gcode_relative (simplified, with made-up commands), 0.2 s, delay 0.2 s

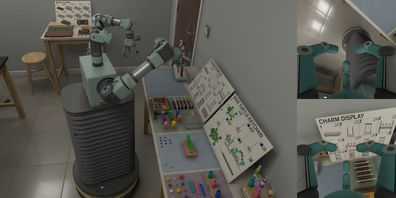R 643 -26 1107, 80 -32 -50, -56 -68 -47, 47, tips 0 -32 133, 27 16 132, -28 16 132. L 328 318 1036, 0 0 -100, 76 -65 0, 40, tips 0 28 133, 24 -14 132, -24 -14 132. Base. Camera -174 -1241 1867, 31 73 -61, 93 -37 3

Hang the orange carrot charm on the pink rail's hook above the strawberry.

T2 G91 G1 X0.0 Y0.0 Z0.0 A0.0 B0.0 C0.0 S40.1
M100 (base) -9.6 -63.9 0.0
